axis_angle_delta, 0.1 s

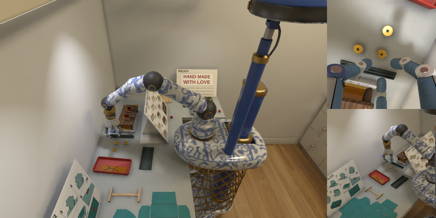R 602 -50 88, -1 0 -100, 96 -30 -1, 37, tips 0 -27 146, 23 13 146, -23 13 146. Base. Camera 308 827 993, -1 -78 -62, -100 1 1

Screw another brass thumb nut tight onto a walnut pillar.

position: 0.0 0.0 -2.2; rotation: 0.04 -0.03 1.00 9.5; thumb: 0.0 0.0 0.0; index: 0.0 0.0 0.0; middle: 0.0 0.0 0.0
base: 0.0 0.0 0.0
